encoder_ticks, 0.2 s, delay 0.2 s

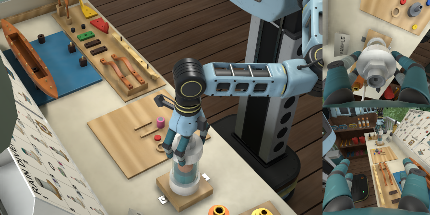R joints -29 56 54 117 -47 93 -148, 335 -316 332, 20 89 -41, 97 -23 -2, 112, tips 19 -66 131, 19 66 131, -19 66 131, -19 -66 131. L joints 71 53 -67 84 -102 96 -132, 532 322 169, 1 1 -100, -94 -33 -1, 61, tips 20 39 131, 19 -39 131, -19 -40 131, -19 41 131. Torso joints 703. Base. Camera 1014 951 1080, -39 -60 -70, -84 55 0
1719,2681,2657,3378,1517,3105,364,112,19,-66,131,19,66,131,-19,66,131,-19,-66,131,2860,2655,1281,3007,885,3140,541,61,20,39,131,19,-39,131,-19,-40,131,-19,41,131,703,0,0,2048

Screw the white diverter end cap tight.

1719,2681,2657,3377,1517,3105,364,112,19,-66,131,19,66,131,-19,66,131,-19,-66,131,2860,2655,1281,3005,886,3141,546,108,18,66,131,19,-63,132,-19,-65,131,-19,63,132,703,0,0,2048
